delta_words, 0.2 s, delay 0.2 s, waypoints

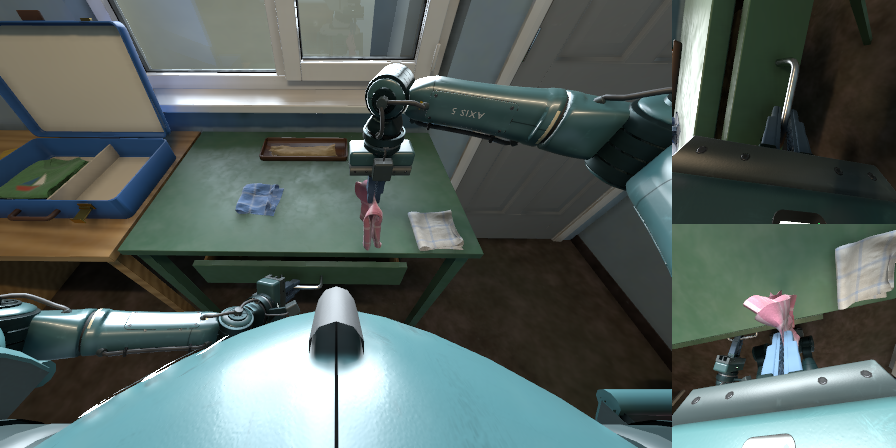R 80 353 374, 0 100 0, 100 0 0, 3. L -111 599 286, 39 60 69, -2 76 -65, 10. Base. Head 0 50. Camera 1269, 0 76 64, 100 0 0

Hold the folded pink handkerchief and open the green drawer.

R up 1 tipaway 0 open 1 L near 50 tipnear 5 tipright 1 close 10 B500500500 E502500
